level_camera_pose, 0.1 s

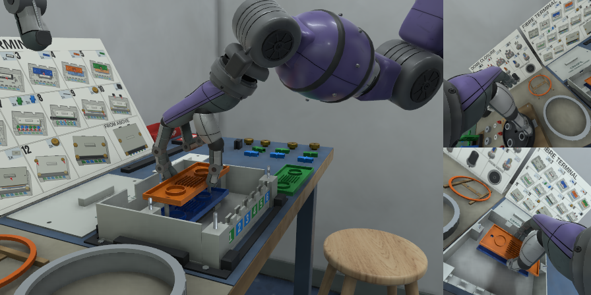R -47 177 529, 0 100 0, -91 0 42, 54, tips 15 13 124, 23 81 125, 6 81 125, -10 42 56. L -162 -10 261, 0 100 0, 90 0 -43, 96, tips 15 12 123, 21 -106 124, 4 -106 125, -13 -107 122. Base. Camera 245, 0 25 97, 100 1 0
R488544382500600500409500542054t500500500i500500500m500500500r500500500 L459497315500600500590500457096t500500500i500500500m500500500r500500500 B500500500

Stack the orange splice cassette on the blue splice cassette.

R488545383500600500409500542039t500510499i500495500m500495499
